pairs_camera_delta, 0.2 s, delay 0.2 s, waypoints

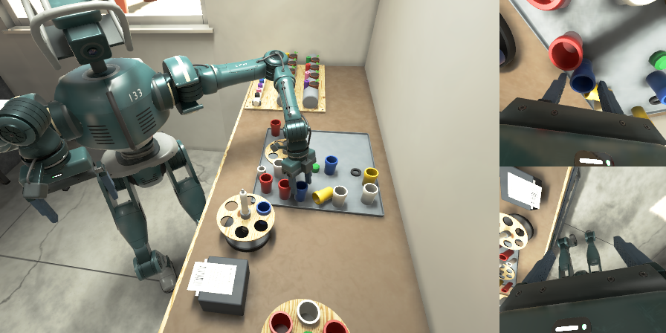R -349 79 593, 6 72 69, -88 36 -30, 110. L 173 63 944, 18 80 56, 77 -48 43, 58. Base. Camera 777, -6 -72 -69

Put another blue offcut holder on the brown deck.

L: grip=-26 | base forward=+0 left=+0 turn_left=+0.0
